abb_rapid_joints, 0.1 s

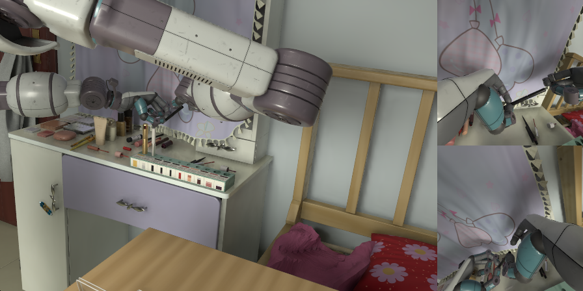R joints 81 60 -84 119 11 -34 140, 702 -98 197, 26 81 -52, 93 -36 -10, 13, tips 24 34 133, 26 82 136, 8 54 92. L joints 51 38 -52 106 20 -26 81, 722 -17 123, 20 -77 -60, -97 -5 -25, 0, tips 25 -46 134, 27 -68 136, 9 -56 79. Torso joints 485. Base. Camera -440 -879 551, 82 46 -33, 51 -86 8
T_ROB_R: MoveAbsJ [80.5,59.7,-83.5,119.1,11.1,-34.4,139.7], vmax, fine, tool0;
T_ROB_R: g_MoveTo 13.3;
T_ROB_R: Set_thumb [24.2,34.4,133.0];
T_ROB_R: Set_index [25.9,81.8,135.5];
T_ROB_R: Set_middle [8.2,54.4,92.4];
T_ROB_L: MoveAbsJ [51.2,38.2,-51.9,106.2,19.9,-25.8,80.8], vmax, fine, tool0;
T_ROB_L: g_MoveTo 0.0;
T_ROB_L: Set_thumb [24.6,-45.9,133.6];
T_ROB_L: Set_index [27.3,-68.1,135.6];
T_ROB_L: Set_middle [8.6,-55.8,79.1];
Set_torso [484.9];
Set_base [0.0,0.0,0.0];

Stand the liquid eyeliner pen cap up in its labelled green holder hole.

T_ROB_R: MoveAbsJ [79.2,58.3,-83.0,118.0,9.9,-34.0,140.3], vmax, fine, tool0;
T_ROB_R: Set_thumb [24.2,34.3,133.0];
T_ROB_R: Set_index [25.8,81.3,135.4];
T_ROB_R: Set_middle [8.2,54.4,92.5];
T_ROB_L: MoveAbsJ [51.2,38.2,-52.0,106.2,19.9,-25.7,80.8], vmax, fine, tool0;
T_ROB_L: Set_thumb [24.9,-53.8,129.7];
T_ROB_L: Set_index [29.7,-58.3,129.6];
T_ROB_L: Set_middle [8.6,-55.8,79.0];
Set_base [0.1,0.0,0.0];
